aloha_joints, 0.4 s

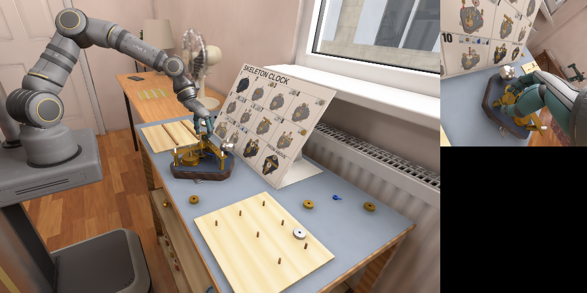R joints -40 39 -67 103 9 37 51, 495 -177 90, -1 1 -100, 32 -95 -1, 29, tips 12 18 105, 20 60 105, 6 60 106. Torso joints 451. Base. Camera 222 -797 428, 42 76 -50, 88 -48 1
[-0.697, 0.680, -1.161, 1.804, 0.151, 0.649, 0.894, 0.37, 0.012, 0.018, 0.105, 0.020, 0.060, 0.105, 0.006, 0.060, 0.106, 0.451, 0.000, 0.000, 0.000]

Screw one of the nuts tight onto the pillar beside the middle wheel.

[-0.081, 0.276, -0.524, 1.976, 0.282, 0.295, -0.154, 0.37, 0.012, 0.018, 0.105, 0.021, 0.060, 0.105, 0.006, 0.060, 0.106, 0.451, 0.000, 0.000, 0.000]
